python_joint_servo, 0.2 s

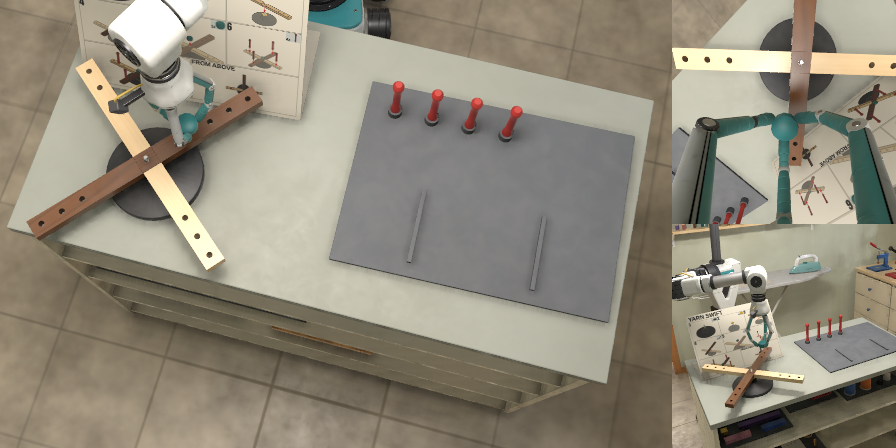R joints 109 37 -92 83 100 -98 -137, 681 -226 172, 0 0 -100, -100 -6 0, 30, tips 0 -20 199, 19 11 199, -19 11 199. Torso joints 282. Base. Camera 1248 9 1422, -29 0 -96, 4 100 -1
arm.servo_j([1.911, 0.651, -1.598, 1.453, 1.749, -1.714, -2.393])
arm.gripper.move(0.030)
arm.move_thumb(0.000, -0.020, 0.199)
arm.move_index(0.019, 0.011, 0.199)
arm.move_middle(-0.019, 0.011, 0.199)
torso.move(0.282)
base.move(0.000, 0.000, 0.000)

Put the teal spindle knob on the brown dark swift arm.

arm.servo_j([1.877, 0.696, -1.604, 1.368, 1.703, -1.711, -2.566])
arm.gripper.move(0.015)
arm.move_thumb(0.000, -0.007, 0.195)
arm.move_index(0.003, 0.003, 0.194)
arm.move_middle(-0.002, 0.001, 0.193)
torso.move(0.286)
